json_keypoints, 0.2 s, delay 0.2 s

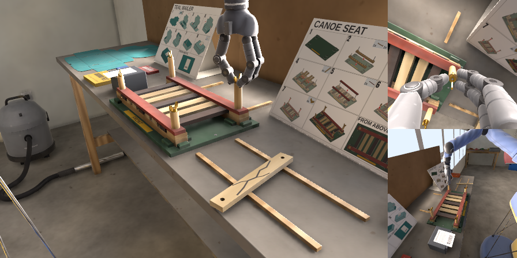R 783 -239 963, -1 0 -100, 40 -92 0, 15, tips 0 -19 176, 15 19 178, -15 17 178. Base. Camera 256 -957 1244, 42 80 -43, 86 -50 -8
{"arm": {"points": [784.5, -238.6, 1083.5, 776.4, -222.8, 963.5, 790.3, -254.7, 963.4], "thumb": [0.0, -19.4, 176.2], "index": [15.2, 19.0, 177.8], "middle": [-15.2, 16.8, 177.8]}, "base": [0.0, 0.0, 0.000]}

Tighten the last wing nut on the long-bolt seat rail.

{"arm": {"points": [783.8, -238.2, 1083.6, 779.1, -224.6, 963.6, 787.9, -252.0, 963.6], "thumb": [0.0, -20.0, 176.3], "index": [15.2, 12.7, 177.8], "middle": [-15.2, 9.0, 177.9]}, "base": [-0.1, 0.0, 0.000]}
